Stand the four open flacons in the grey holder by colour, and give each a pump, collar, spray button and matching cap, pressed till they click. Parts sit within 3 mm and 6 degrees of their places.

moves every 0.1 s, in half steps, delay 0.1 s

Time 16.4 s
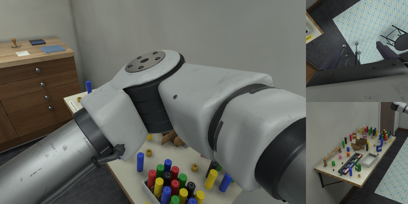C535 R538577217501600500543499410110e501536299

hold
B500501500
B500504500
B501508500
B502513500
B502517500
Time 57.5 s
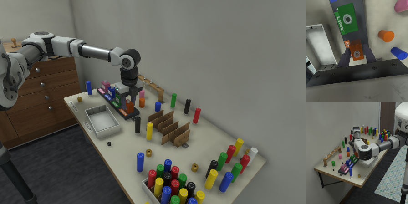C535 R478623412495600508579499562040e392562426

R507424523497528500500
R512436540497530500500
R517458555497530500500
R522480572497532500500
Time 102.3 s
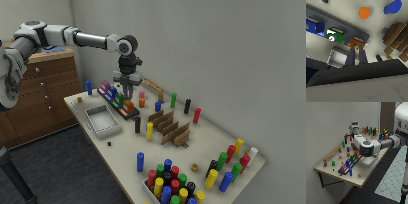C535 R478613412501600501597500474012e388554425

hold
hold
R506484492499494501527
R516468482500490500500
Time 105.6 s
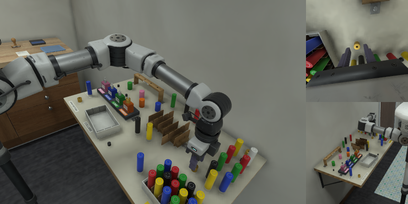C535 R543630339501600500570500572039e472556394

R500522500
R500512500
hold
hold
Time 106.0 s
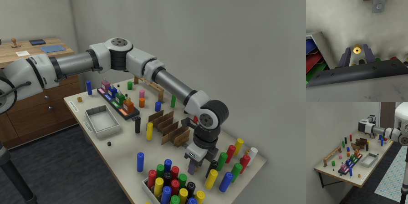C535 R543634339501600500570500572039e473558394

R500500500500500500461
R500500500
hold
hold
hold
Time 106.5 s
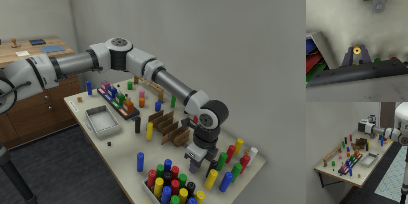C535 R543634339501600500570500572020e473558394

hold
R500496500
R499480501
R497460503
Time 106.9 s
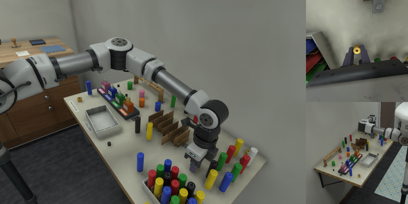C535 R543632339501600500570500572020e472557394

R489434512
R479414524
R466412539
R455422552
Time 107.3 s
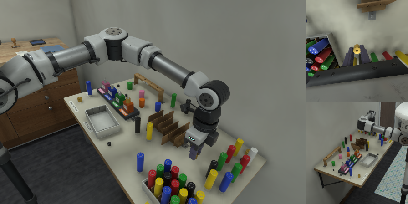C535 R540618342501600500570499572020e469550397

R445438564
R437454571
R433474577
R431490579
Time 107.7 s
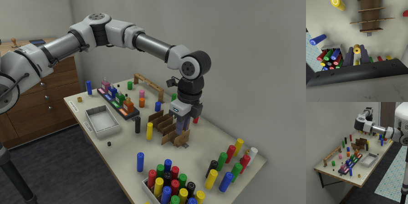C535 R525605359501600500570499572020e450541411

R430498580
R430500580
R430500580501502501500
R430500580
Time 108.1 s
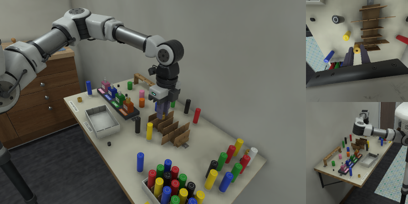C535 R510605376501600500570499571020e430540420

R430500580
R430500580e403510521
R431500579
R431500579
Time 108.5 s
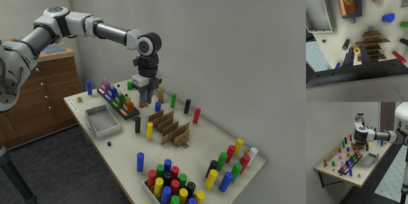C535 R497605392501600500570499571020e414541424

R430500580
R430500580
R431500582
R432502580
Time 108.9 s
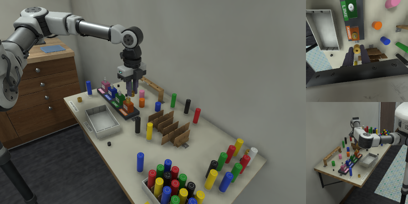C535 R481605409501600501570499571020e394543424

R437504573
R445508561
R461512543
R478512526
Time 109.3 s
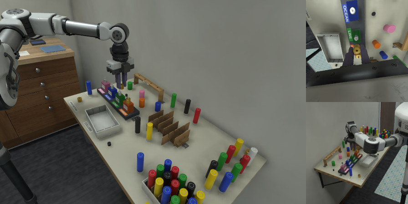C535 R469606424500600501570499571020e379545422

R491508511
hold
hold
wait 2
R503514500
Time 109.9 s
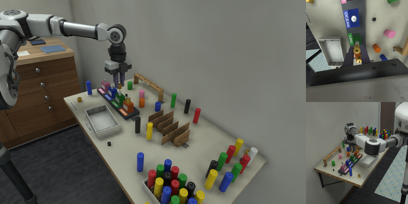C535 R467607426500600501570499571020e376546421

R503526500499500501500
R503526500
R500518500
R500516500
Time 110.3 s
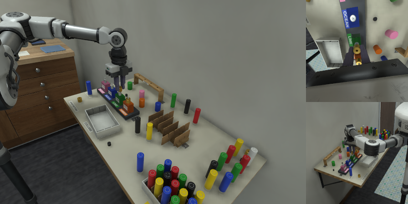C535 R467612426500600500570500571020e377548422

R500518500
R500520500
R499518499
R500516500
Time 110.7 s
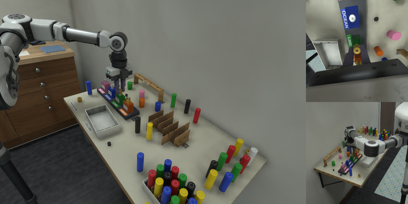C535 R467615426499600500570500571020e377550422

hold
hold
R500502500500500500511
hold
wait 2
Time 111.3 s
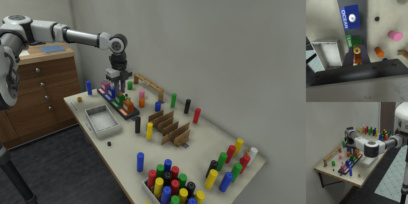C535 R467616426500600500570500571020e377550422

hold
hold
R500498500
R500490500
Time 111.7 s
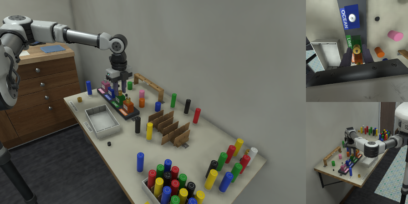C535 R467617426500600500570500571031e377550422

R500480500
R500476500
R500478500
hold
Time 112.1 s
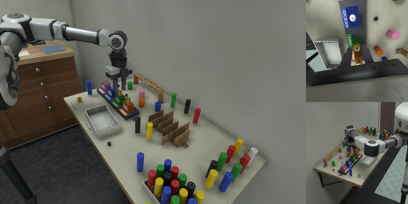C535 R467612426500600500570500571031e377548422

hold
hold
R500500500500500500481
hold
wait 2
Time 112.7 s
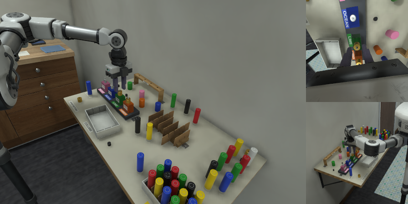C535 R467612426500600500570500571027e377548422

hold
hold
R499502501
R499504501500500497500
R499510501
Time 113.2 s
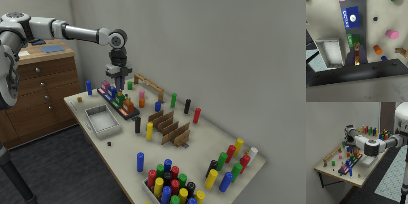C535 R467612426500600500570500571012e376548422

R499514501
R500516500
R500520500
R500526500
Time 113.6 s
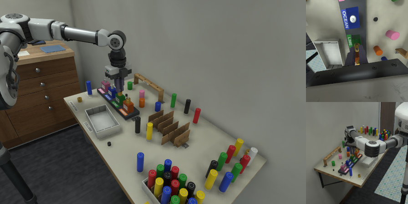C535 R467613426501600501570499571012e376549422

R500528500
R500528500
hold
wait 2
R500514500
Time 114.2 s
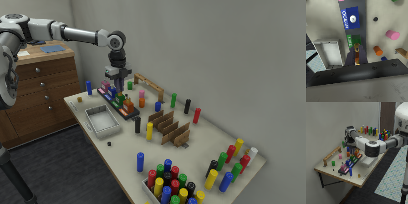C535 R467614426501600501570498571012e376549422

R500502500
R500494500
R500486500
hold
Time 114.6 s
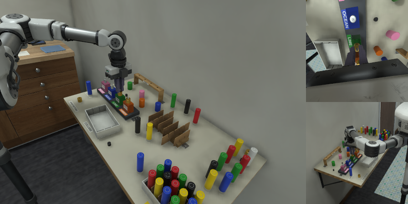C535 R467613426501600500570499571012e376549421

hold
hold
R501468499
R500440497
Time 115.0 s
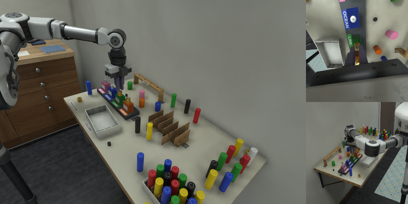C535 R467611426501600500570499571012e376547421

R497454497
R499484499
hold
hold
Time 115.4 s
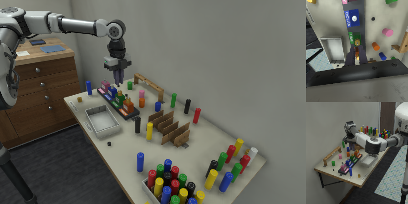C535 R467603426501600500570499571012e375544420

hold
B500496502
B500491506
B500484511
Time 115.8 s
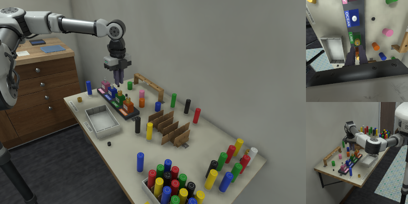C535 R466603425501600500570499572012e375544419

B500478515
B500473518
B500469521
B500465524
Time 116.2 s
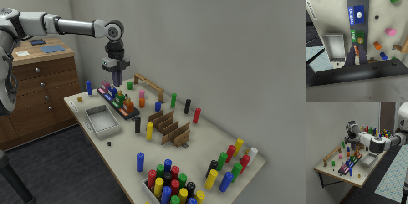C535 R465603421501600500566499575012e374544410

B501461526
B501459528
B501459528
B501460528
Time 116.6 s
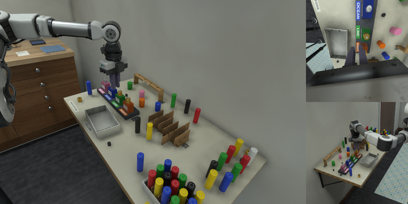C535 R464603415501600500560499580012e374544397

B501461527
B500462526
B500465523
B500470520
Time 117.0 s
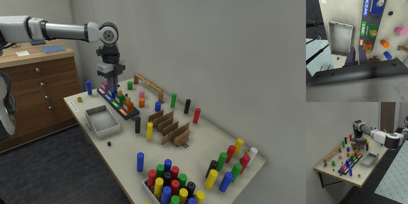C535 R463603409501600500553499585012e375544384

B500475517
B500481514
B500487510
B500493505
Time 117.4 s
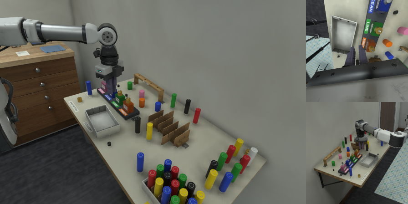C535 R462603406501600501549499587012e375544377

hold
hold
hold
hold
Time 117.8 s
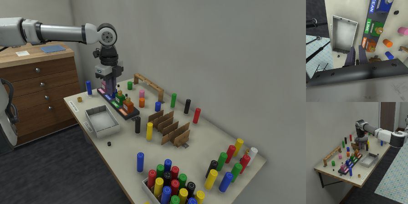C535 R462603406501600500549499587012e375544376

hold
R485500508500506500527
R469500517500512500500
R449500530500522500500
R431500541500530500500
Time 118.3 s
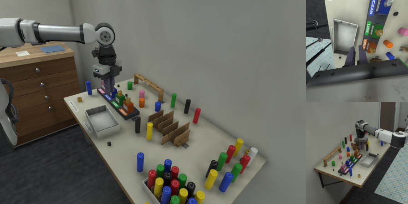C535 R458603408501600500555499584012e371545374

R420500546500532500500
R417500546500532500500
R418500547500534500500
R420504546501534501500
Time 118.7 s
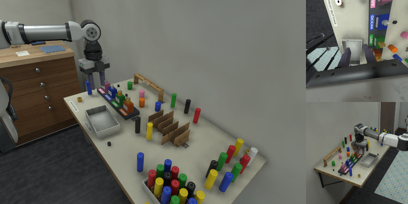C535 R441603418501600500573499568039e363548368

R421512544501534501500
R424524544500534500500
R430540542500534500500
R437552535501534501500
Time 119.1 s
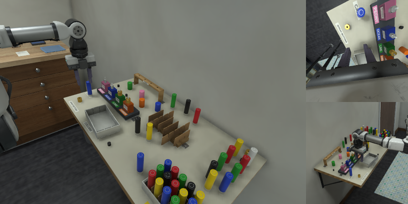C535 R424607428501600500588499547039e358553364

R453558526501530501500
R469556517500524500500
R484546509500516500500
R496530504
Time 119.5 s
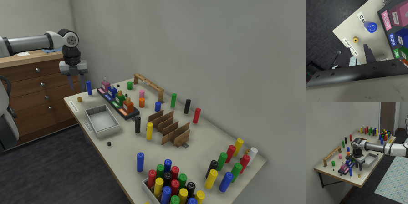C535 R415619433501600500596499529039e356560362

R500514500
hold
hold
hold
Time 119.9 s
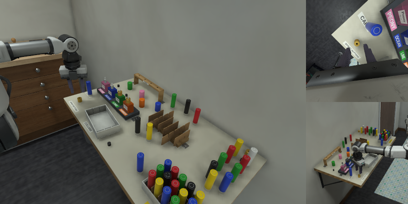C535 R414622433500600500596499527039e356560362

R500520500501500501500
R500538500
R501544499
R501538499
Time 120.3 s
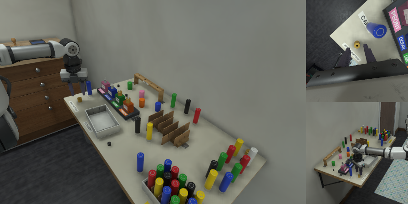C535 R414628433500600501596500527039e356563363

R500532500
R500524500
R500512500
hold
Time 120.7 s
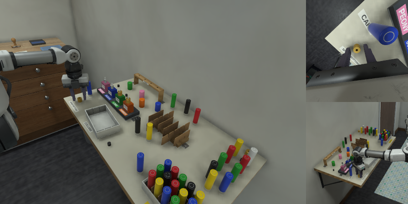C535 R414633433500600501596500527039e357566363

hold
R500500500500500500461
hold
hold
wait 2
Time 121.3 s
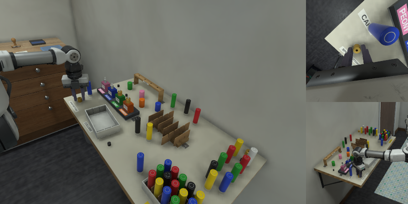C535 R414633433500600501596500527020e357566363

hold
R500498500
R500484500
R500466500
R501440501
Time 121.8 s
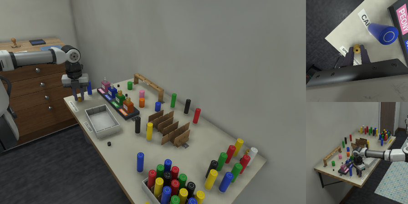C535 R414631433500600501596500527020e356564363

R508418506
R520414517
R537422529
R553442544
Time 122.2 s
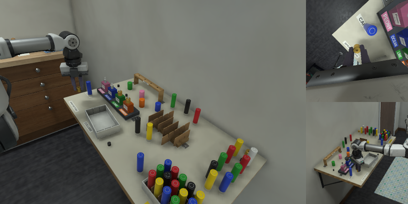C535 R417614435500600501596500527020e360555366

R565460551
R571482557
R572494559
R567502553
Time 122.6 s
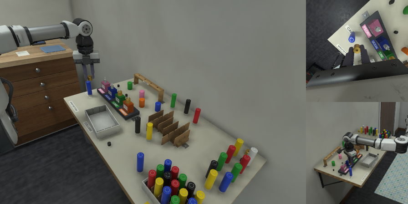C535 R430607445500600500596500527020e371553375

R557502545501502501500
R540502532
R523500520
R511500509
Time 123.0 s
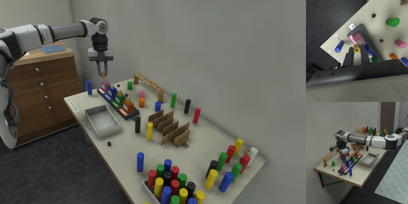C535 R442607454499600500597501526020e385553384

R503500503
hold
hold
R500514500
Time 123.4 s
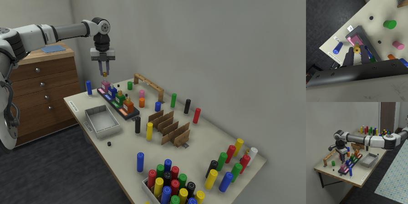C535 R443607456499600501597500526020e387553384

R500526500500500497500
R500526500
R500518500
R500516500
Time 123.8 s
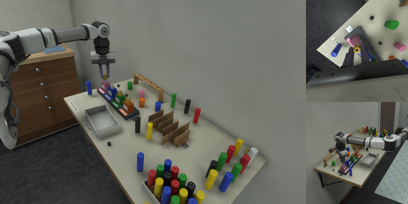C535 R443612456501600501597499526020e386556384

R500518500
R500520500
R500518500
R500512500
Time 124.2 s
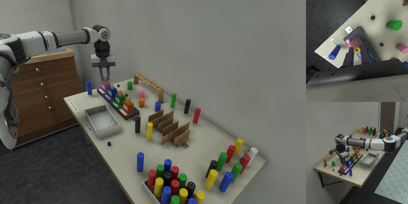C535 R443616456501600501597499526020e386558384

hold
hold
R500504500500500500511
hold
hold
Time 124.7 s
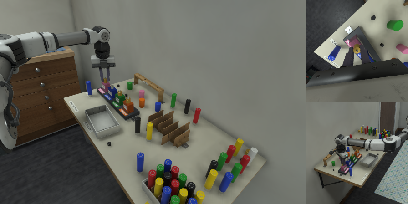C535 R443616456501600501597499526028e386558384

hold
R500494500
R500484500
R500480500
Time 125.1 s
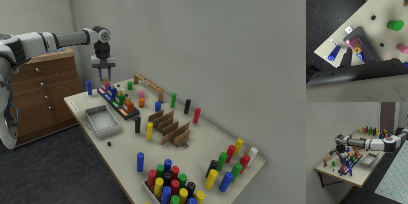C535 R443615456501600501597499526031e386557384

R500480500
R499484501
hold
hold
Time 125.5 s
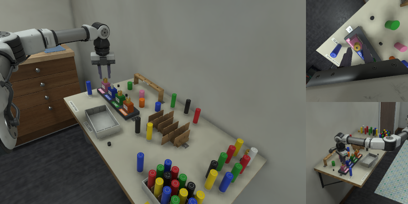C535 R443612456501600501597499526031e386555384

hold
R500500500500500500481
hold
hold
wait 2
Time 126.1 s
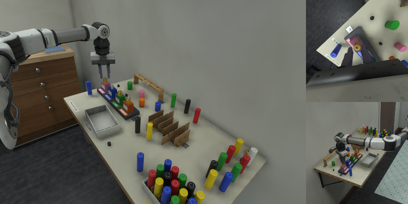C535 R443612456501600501597499526012e386555384

hold
R500502500
R500506500499500501500
R500512500
R501516501
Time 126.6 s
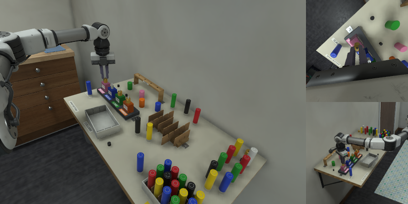C535 R443613456500600500597500526012e386556385

R501516501
R500522500
R500528500
R500530500
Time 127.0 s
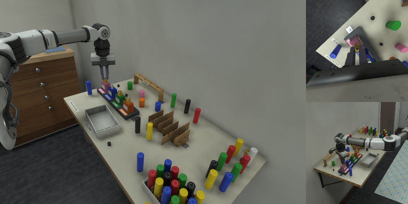C535 R443613456500600501597499526012e386556385

R503530500
hold
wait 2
R501518501
R503504500
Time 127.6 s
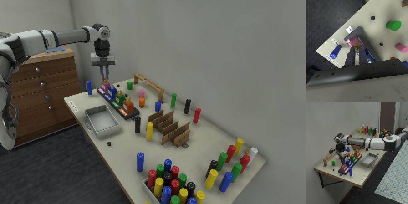C535 R443613456500600501597500526012e386557385

R503496500
R503490500
R500488500
hold
